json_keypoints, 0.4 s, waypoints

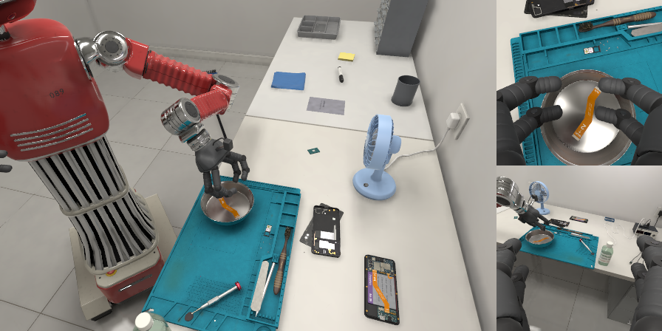R 477 -95 309, 53 82 -22, 85 -51 15, 126, tips 18 -74 147, 18 74 147, -18 74 147, -18 -74 147. L 557 395 96, 53 33 -78, 52 -85 0, 36, tips 18 26 131, 18 -26 131, -18 -26 130, -18 26 130. Camera 1057 169 701, -64 34 -69, 49 87 -3
{"right": {"points": [413.2, -193.7, 335.2, 415.0, -58.1, 298.5, 538.8, -132.6, 320.1], "thumb": [18.4, -73.8, 146.7], "index": [18.4, 73.6, 146.7], "middle": [-18.4, 73.6, 146.7], "ring": [-18.4, -73.6, 146.7]}, "left": {"points": [492.9, 355.4, 189.2, 571.5, 371.0, 95.5, 542.1, 419.0, 95.7], "thumb": [18.4, 26.5, 130.6], "index": [18.4, -25.8, 130.5], "middle": [-18.4, -26.3, 130.5], "ring": [-18.4, 26.1, 130.2]}}

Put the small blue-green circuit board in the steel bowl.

{"right": {"points": [412.9, -193.5, 335.2, 414.6, -57.9, 298.4, 538.5, -132.3, 320.1]}, "left": {"points": [473.0, 482.4, 192.2, 543.6, 523.0, 99.7, 500.8, 559.3, 100.0], "thumb": [18.4, 26.4, 130.6], "index": [18.4, -25.5, 130.8], "middle": [-18.4, -26.5, 130.4], "ring": [-18.4, 26.8, 130.1]}}
